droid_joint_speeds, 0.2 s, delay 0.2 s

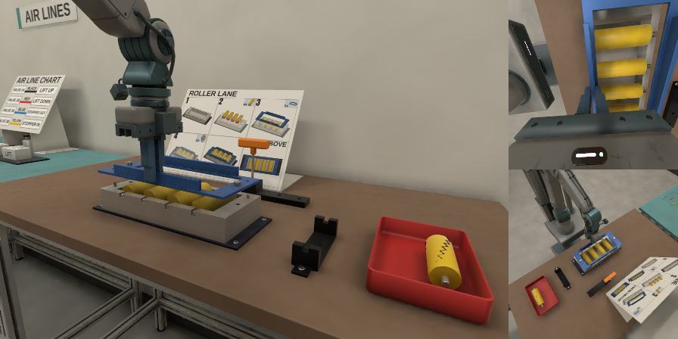R joints 12 -2 15 123 1 59 -84, 404 18 101, 0 1 -100, 100 -8 0, 8. Torso joints 393. Base. Camera -3 -352 239, 90 38 -24, 39 -92 2

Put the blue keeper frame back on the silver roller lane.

[0.00, 0.00, 0.00, 0.00, 0.00, 0.00, 0.00, 1.00, 0.000, 0.000, 0.000, 0.00]
